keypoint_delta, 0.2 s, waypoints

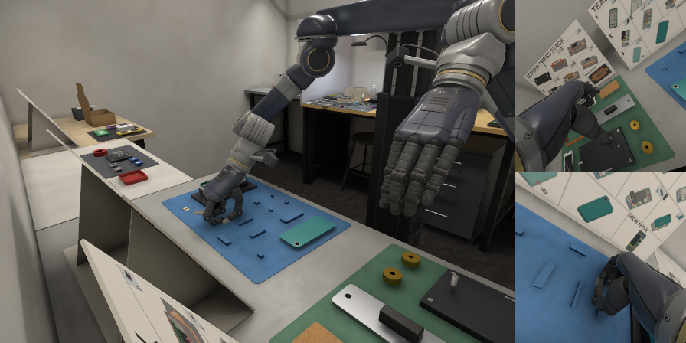R -100 390 633, 0 100 0, -86 0 -52, 5, tips 18 32 106, 18 61 108, 6 43 69, -10 41 61, -22 40 55. L 209 194 387, 0 100 0, 77 0 63, 96, tips 15 12 123, 21 -106 124, 4 -106 125, -13 -107 122, -28 -104 102. Base. Camera 386, -2 38 93, 100 5 0

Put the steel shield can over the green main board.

R500500500496500498503500503t500501499i500498499m500500500r500500500l500500499 L500500500500500500500500500 B500500500
